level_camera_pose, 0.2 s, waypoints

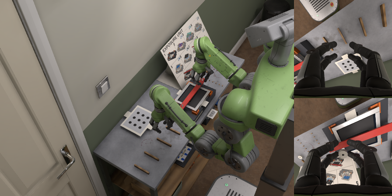R 195 1399 1300, 1 100 1, -83 1 -56, 20, tips 18 -18 147, 18 18 147, -18 19 147, -18 -19 147. L -26 1412 1004, 0 100 1, -90 1 -43, 30, tips 19 23 146, 18 -23 146, -18 -23 147, -18 23 147. Base. Camera 1562, -6 76 65, 100 7 0
R549850575501600501417501444020t500500500i500500500m500500500r500500500 L493853501500600501410501457030t500500500i500500500m500500500r500500500 B500500500

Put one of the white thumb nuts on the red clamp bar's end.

R540848564500600500433500425019m500494499r500506498 L493853501500600501409500458030r500499500 B501500500
